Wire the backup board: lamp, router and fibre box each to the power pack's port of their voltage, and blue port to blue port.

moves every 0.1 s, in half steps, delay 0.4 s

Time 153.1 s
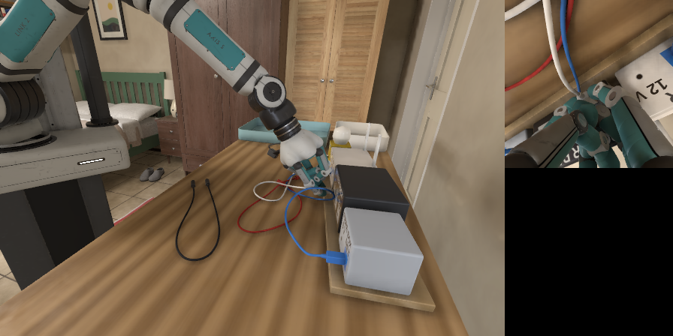C523 R543569381556582488580443481024t500532588i512494649m497488624r509486607l484495649e425458389

R499500490
R502502498
R503496508
R502492502
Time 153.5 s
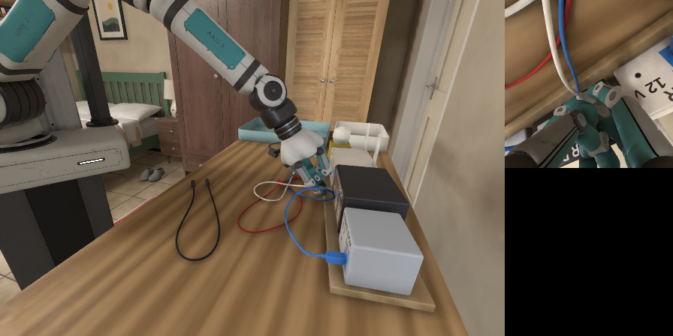C523 R544568381556582488580443481024t500532589i512494649m497488624r509486607l485494649e425458389

R499492492
R501498494
R502504504
R502498504
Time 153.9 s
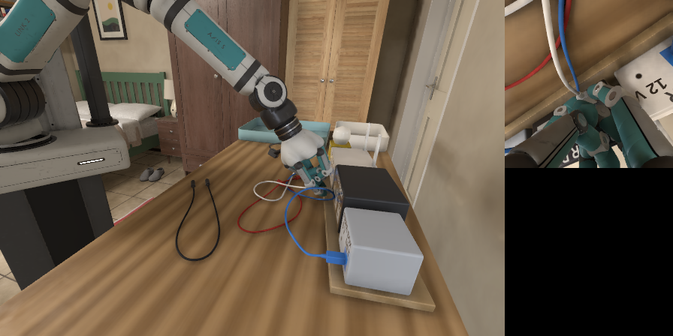C523 R544569381556582488580443481024t500532588i512495649m497488624r509486607l485494649e426458389

R502488500
R501492494
R501504494
R502504498
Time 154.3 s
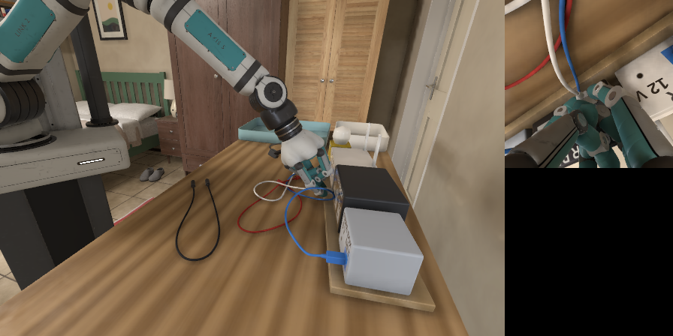C523 R544569381556582488580443481024t500532589i512494649m497488624r509486607l484494649e426458389

R502496502
hold
hold
hold
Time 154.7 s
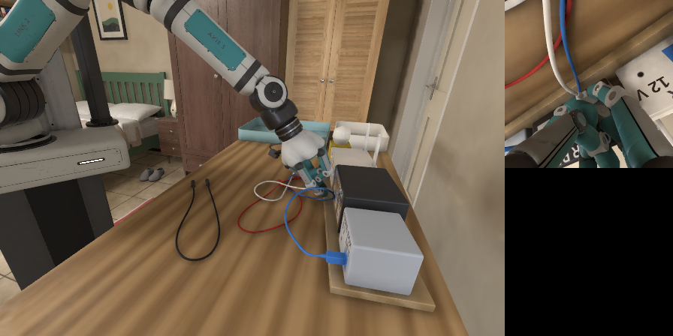C523 R544569380556582488580443481024t500532589i512494649m497488624r509486607l484494649e426458389

Ri507498501l491499500
Ri508497501l491500500
R500496500i508497500l491500500
Ri505499499l497499498
Ri501501499l502500498
